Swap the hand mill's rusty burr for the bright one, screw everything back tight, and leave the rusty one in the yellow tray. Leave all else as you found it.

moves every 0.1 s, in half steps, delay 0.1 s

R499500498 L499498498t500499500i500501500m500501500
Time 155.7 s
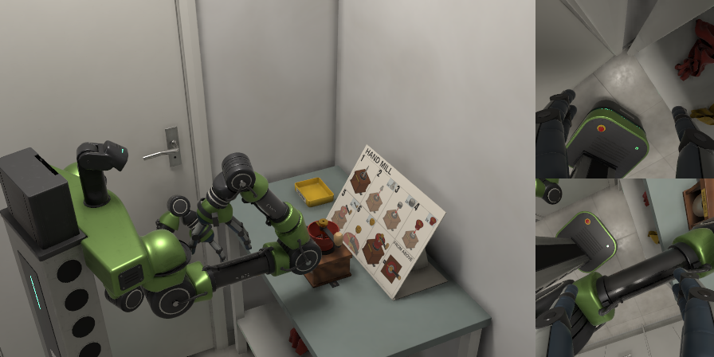C532 R460763593504600504599496511126t500425646i512574647m488574647e512782610 L432874717505600502595496468126t500575645i512426647m488426647e368869668

L499498486503504500500t500491500i500509500m500509500
L503498463506510501500t500488500i500512500m500512500
L507500431510518500500t500489500i500511500m500511500
R497498500 L510500404516526501500t500489500i500511500m500511500
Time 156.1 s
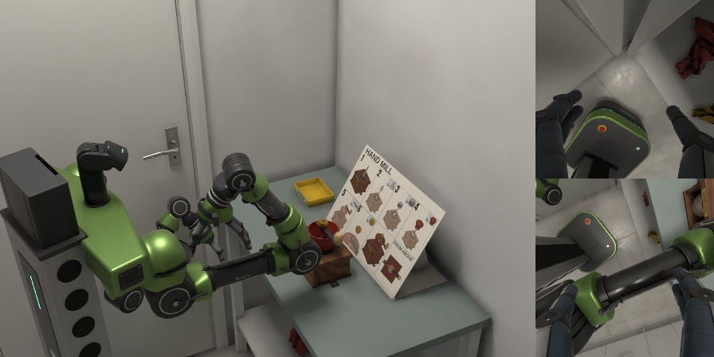C532 R460763593504600504599496511126t500425646i512574647m488574647e512782610 L433874711505600506592498462106t500562646i512439647m488439647e366869665

L511500386518532502500t500489500i500511500m500511500
L512498380518534502500t500489500i500511500m500511500
L509498393516530501500t500489500i500511500m500511500
L508498415513524501500t500489500i500511500m500511500
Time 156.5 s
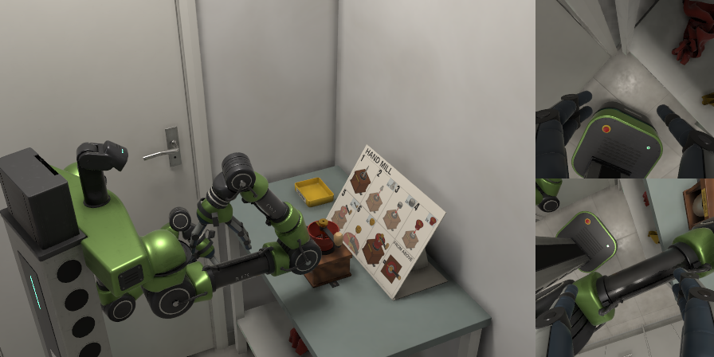C532 R460763593504600504599496511126t500425646i512574647m488574647e511782610 L435873693505599515584504447079t500549646i512453647m488453647e360870658

L505498445507516500500t500489500i500511500m500511500
L502500472t500489500i500511500m500511500
Lt500489500i500512500m500512500
L499500496t500488500i500512500m500512500
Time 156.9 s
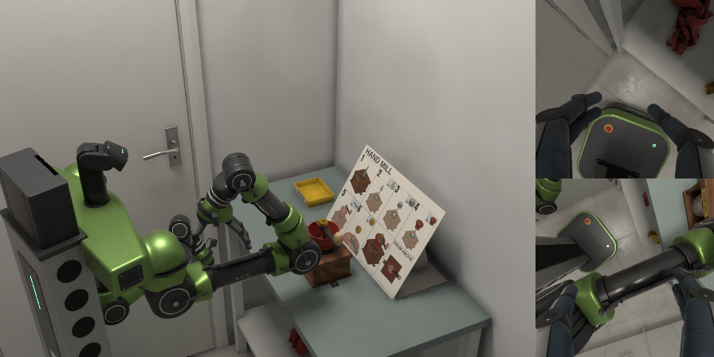C532 R460763593504600504599496511126t500425646i512574647m488574647e511782610 L435873688506598517582505442055t500537646i512464647m488464647e358871656

Lt500495499i500504499m500504499
Lt500483495i500513497m500513497
Lt500497499i500503499m500503499
Lt500486496i500512498m500512498
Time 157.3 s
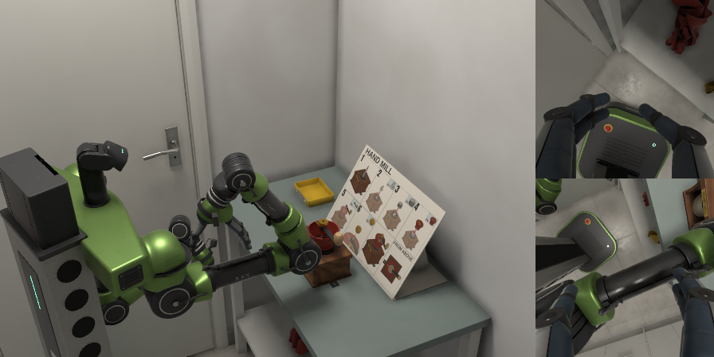C532 R460763593504600504599496511126t500425646i512574647m488574647e511782610 L436873688506598517582505442031t500524644i512475645m488475645e358871656

Lt500502502i500499501m500499501
R499498498 L498496501t500492498i500506499m500506499
R499492498e500496500 L498492501t500507503i500496502m500496502e501494502
R497486500e500488500 L498484501t500506502e500486500
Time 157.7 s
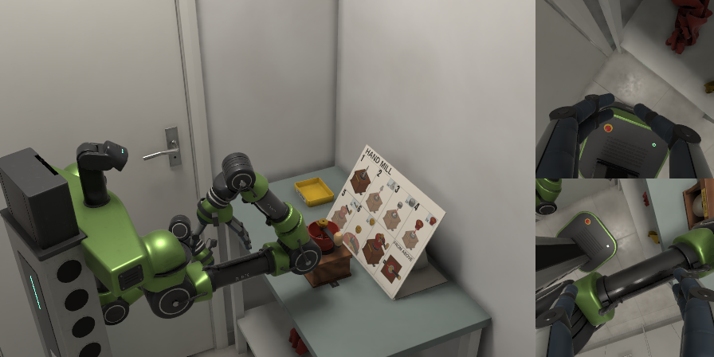C532 R460763593504600504599496511126t500425646i512574647m488574647e512782610 L435873688506598517582505442024t500520643i512479645m488479645e358870656

R497476500e498478501 L499476498e500476500
R497468500e498470501 L499468498i500498500m500498500e500468500
R497460500e500462500 L499460498e500460500
R497452500e500454500 L499452498e500452500
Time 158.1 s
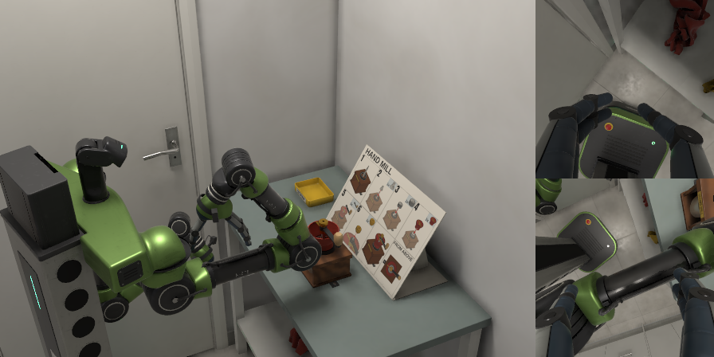C532 R460757593504600504599496511126t500425646i512574647m488574647e511778610 L435868688506598517582505442034t500526646i512475647m488475647e358866656

R497444500e500446500 L498444501e504446502
R497436500e500438500 L498436501e507444503
R497434500e500436500 L498434501e508444504
R499436498e500438500 L499434498e508444504
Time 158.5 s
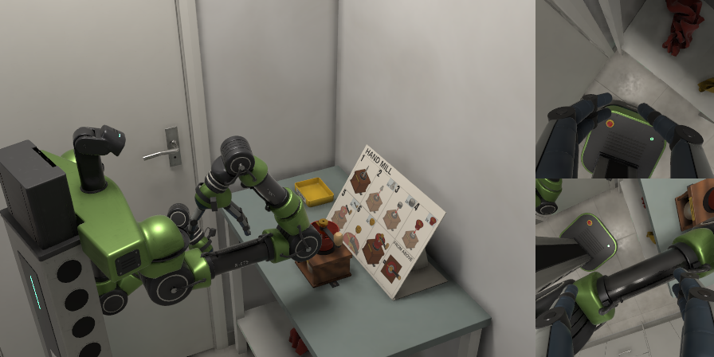C532 R460749593504600505599496511126t500425646i512574647m488574647e512768610 L435859688506598517582505442034t500526646i512475647m488475647e359857656

R499440498e500444500 L499440498e504444502
R499440498e500442500 L499440498e504444502
R497444500e498446501 L499446498e500444500
R497444500e498446501 L497444500e500444500
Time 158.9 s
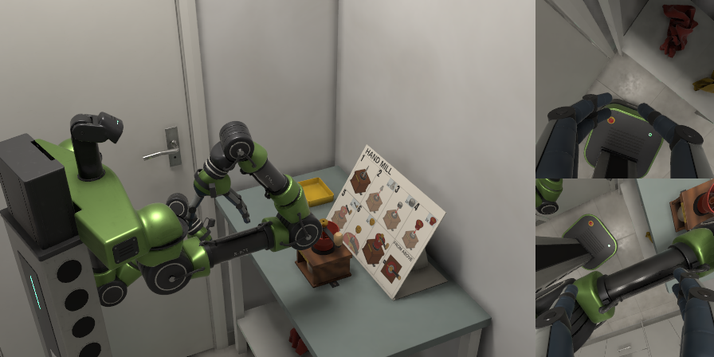C532 R460739593504600504599496511126t500425646i512574647m488574647e512758610 L436849688506598517582505442034t500526646i512475647m488475647e359848656

R497444500e498446501 L497444500e500444500
R497442500e498444501 L498442501e503444500
R497442500e498446501 L500444500e501444502
R497444500e498448501 L500446500e500444500
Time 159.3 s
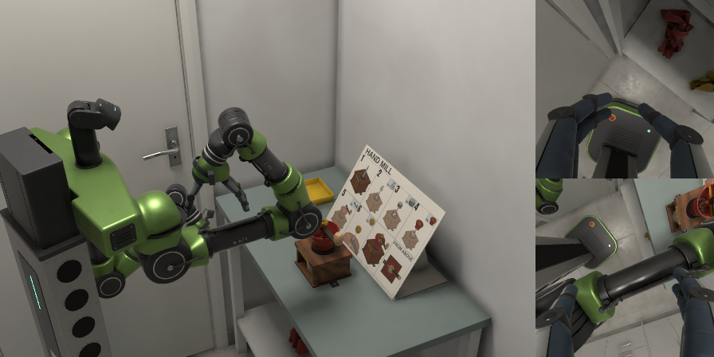C532 R460730593504600504599496511126t500425646i512574647m488574647e512749610 L435840688506598517582505442034t500526646i512475647m488475647e359839656

R497444500e498446501 L499444498e501444502
R497444500e500448500 L497444500e501444502
R497444500e500448500 L497444500e501444502
R497444500e500448500 L497444500e500444500
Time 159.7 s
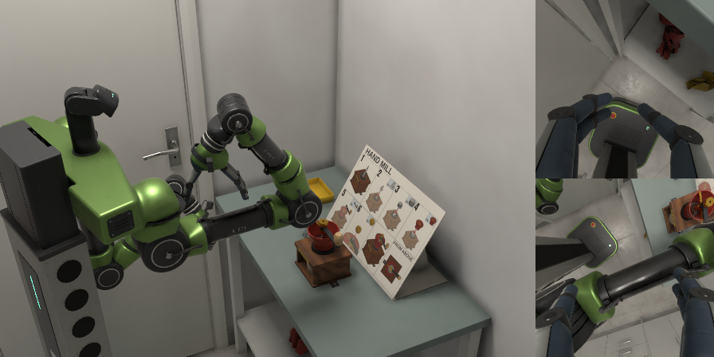C532 R460721593504600504599496511126t500425646i512574647m488574647e512741610 L436832688506598517582505442034t500526646i512475647m488475647e359831656

R497446500e500448500 L499444498e500444500
R497442500e500446500 L499442498e503444500
R499442498e500446500 L500442500e503444500
R499442498e500446500 L498442501e501444502
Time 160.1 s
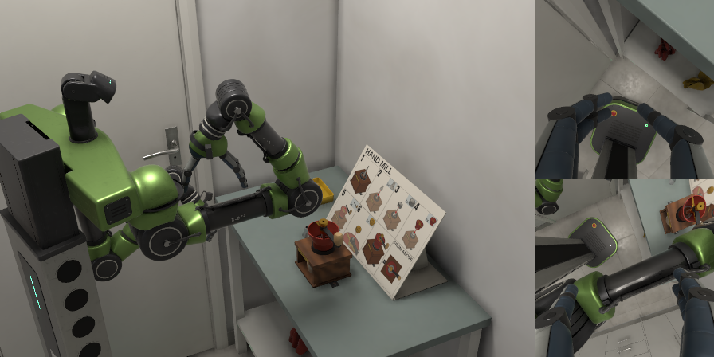C532 R460712593504600504599496511126t500425646i512574647m488574647e512732610 L436823688506598517582505442034t500526646i512475647m488475647e359822656

R497444500e500448500 L498444501e500444500
R497442500e498446501 L497442500e501444502
R497444500e498446501 L497444500e501444502
R497444500e498448501 L499444498e500444500
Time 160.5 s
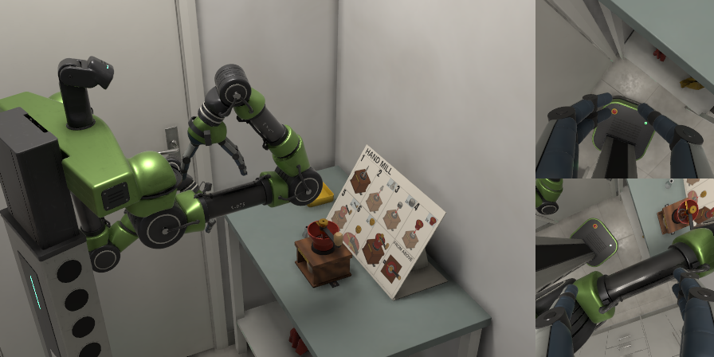C532 R460702593504600504599496511126t500425646i512574647m488574647e512723610 L435813688506598517582505442034t500526646i512475647m488475647e359813656

R497444500e498446501 L499444498e501444502
R497444500e498448501 L499444498e500444500
R496444498e500446500 L497442500e501444502
R496442498e500446500 L497442500e501444502
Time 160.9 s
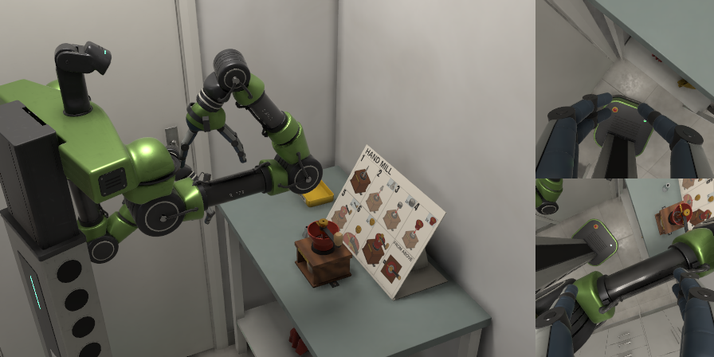C532 R460694593504600504599496511126t500425646i512574647m488574647e512714610 L436805688506598517582505442034t500526646i512475647m488475647e359804656

R496442498e500444500 L497442500e503444500
R497442500e498446501 L497444500e503444500
R497444500e498448501 L499444498e501444502
R497446500e498450501 L500446500e500444500
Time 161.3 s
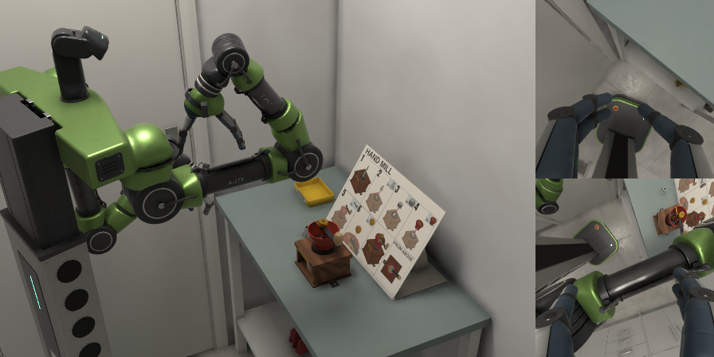C532 R460684593504600504599496511126t500425646i512574647m488574647e512705610 L436795688506598517582505442034t500526646i512475647m488475647e359795656

R497444500e498446501 L500444500e501444502
R497444500e500446500 L497444500e501444502
R497444500e500448500 L497444500e500444500
R497444500e500448500 L497444500e500444500
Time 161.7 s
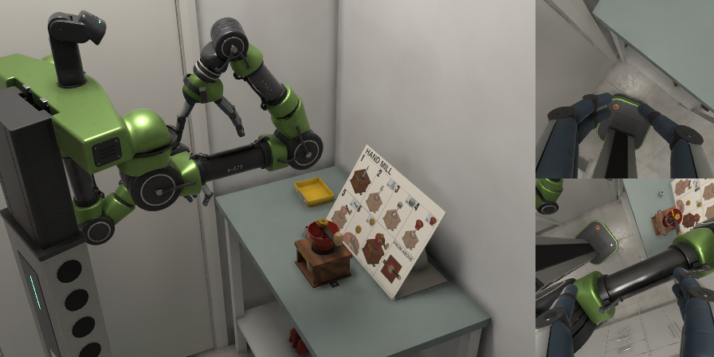C532 R460676593504600504599496511126t500425646i512574647m488574647e512696610 L436786688506598517582505442034t500526646i512475647m488475647e359786656

R497444500e500446500 L497444500e501444502
R497446500e498448501 L497446500e501444502
R497450500e498454501 L497450500e499446498
R497456500e498460501 L499456498e493446497
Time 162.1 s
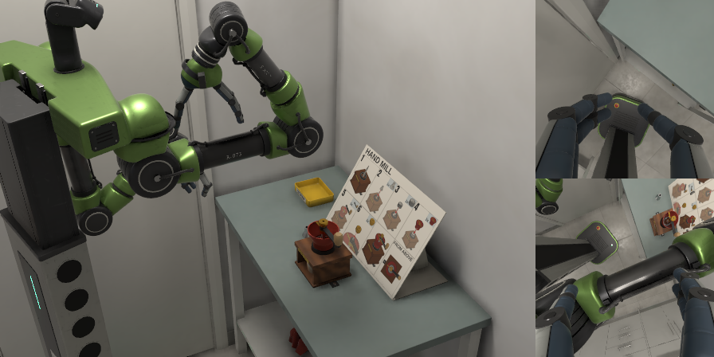C532 R460668594504600504599496511126t500425646i512574647m488574647e512687610 L435778688506598517582505442034t500526646i512475647m488475647e359777656

R497466500e500468500 L499466498e495456496
R496474498 L499474498e496468498
L497484500e500482500
hold
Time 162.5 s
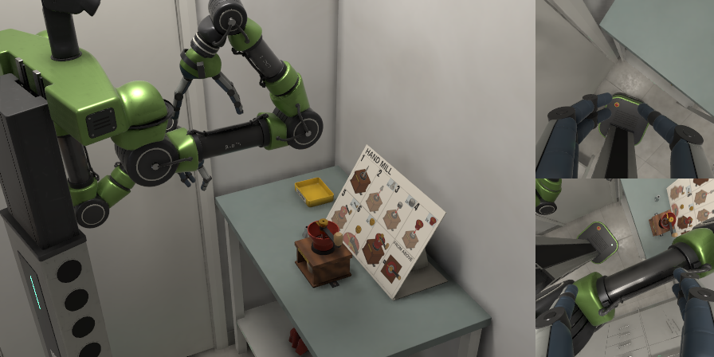C532 R460664593504600504599496511126t500425646i512574647m488574647e511683610 L436774688506598517582505442034t500526646i512475647m488475647e358771656

hold
R497496500
hold
hold
hold
